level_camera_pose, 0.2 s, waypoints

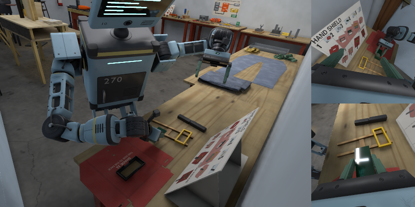R 46 572 672, 43 64 63, 82 0 -57, 50. L 263 308 751, -27 68 -69, -94 -3 33, 110. Base. Camera 1468, 4 52 85, 100 -7 0
R511643418543564563582500443050 L566577438473568431406497533110 B500500500

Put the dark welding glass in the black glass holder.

R505644408544564563581501442042
